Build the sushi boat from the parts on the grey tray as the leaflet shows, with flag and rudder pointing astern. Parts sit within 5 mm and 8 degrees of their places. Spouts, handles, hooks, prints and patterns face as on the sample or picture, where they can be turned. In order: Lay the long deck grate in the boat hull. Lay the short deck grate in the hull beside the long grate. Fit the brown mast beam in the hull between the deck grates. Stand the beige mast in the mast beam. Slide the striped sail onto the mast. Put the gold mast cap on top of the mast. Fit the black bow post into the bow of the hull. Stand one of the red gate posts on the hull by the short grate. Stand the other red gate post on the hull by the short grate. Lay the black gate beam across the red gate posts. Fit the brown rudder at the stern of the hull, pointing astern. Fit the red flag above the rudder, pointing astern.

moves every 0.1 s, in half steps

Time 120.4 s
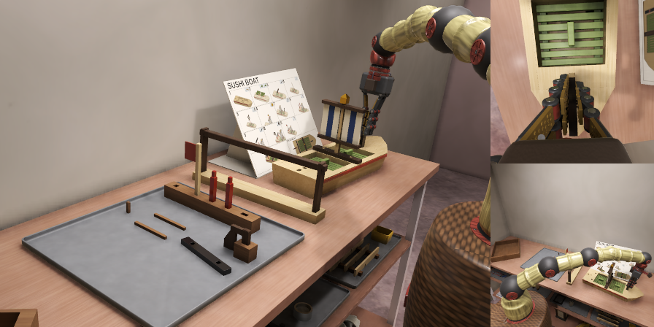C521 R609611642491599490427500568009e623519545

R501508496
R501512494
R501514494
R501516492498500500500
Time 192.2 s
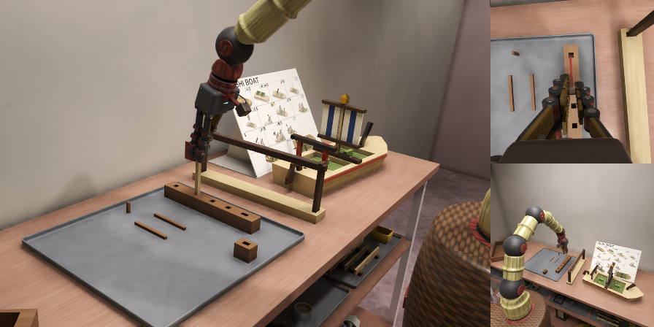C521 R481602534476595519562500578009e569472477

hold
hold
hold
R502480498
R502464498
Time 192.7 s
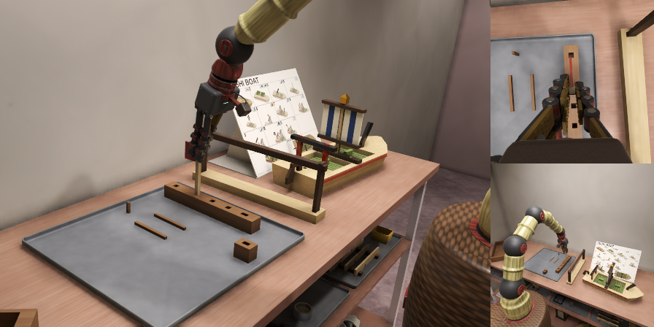C521 R481602534476595519562500578009e569472477

R502450500
R504452501
R504460501
R502472500
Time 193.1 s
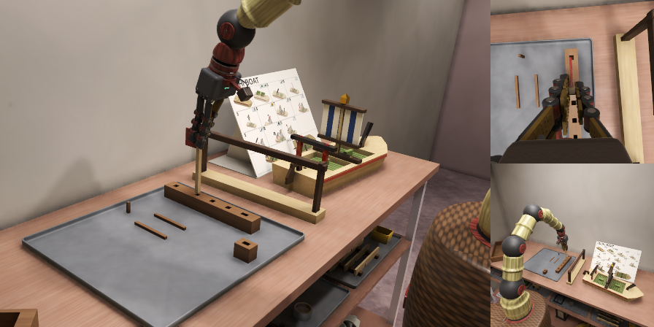C521 R481593534476595519562500578009e572468475

R502486500
hold
hold
hold
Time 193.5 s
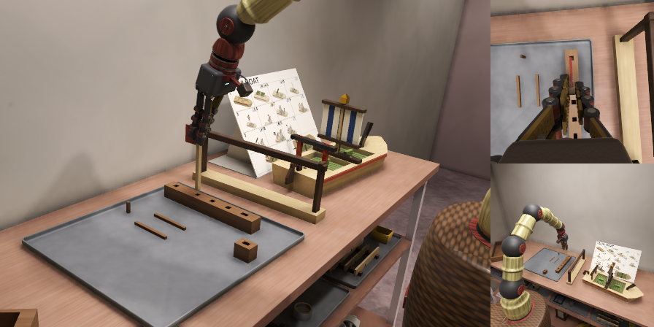C521 R480591534476595519562500578008e572467475

R504476499
R506454501
R513420506500494500500
R524404514500486500500
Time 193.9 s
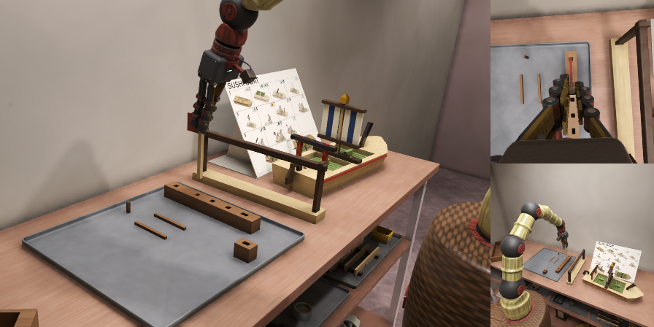C521 R482581535476595519560500580008e576464473

R535400521500474500500
R544414527500466500500
R551432534500460500500
R555446539500460500500
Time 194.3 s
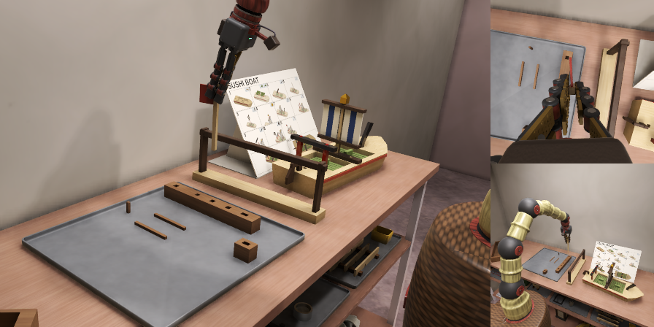C521 R490565541471595513539500592008e586457473

R561460540500460500500
R565466540500460500500
R568476543500460500500
R568480545500460500500
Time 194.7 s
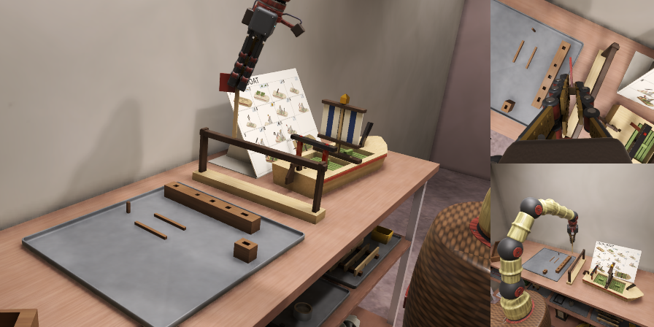C521 R503560549468595504513500599008e593455476

R570490543500460500500
R570494543500460500500
R570500543502460500500
R570500543502460500500
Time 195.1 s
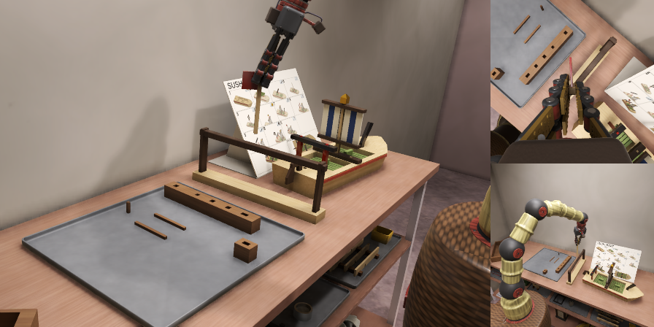C521 R517559558468595495485500599008e598456482

R569504541500460498500
R569506541500458498500
R569510541500458498500
R569514541500460500500
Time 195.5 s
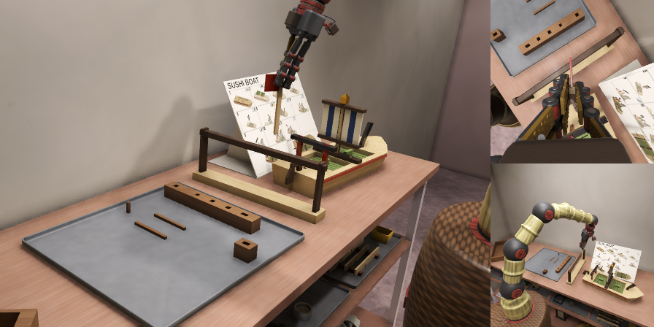C521 R530561567471595486458501591008e600459490

R569516541500460500500
R569520539502460500500
R569528541502462500500
R569538541500464500500
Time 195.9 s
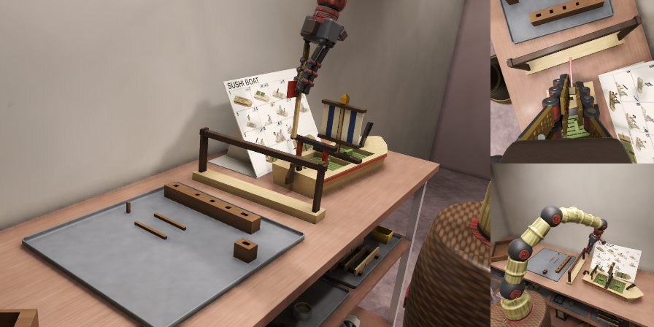C521 R544566576475594478435500576008e602464499

R563554538500472498500
R552566532500482498500
R534566519502490498500
R517556507
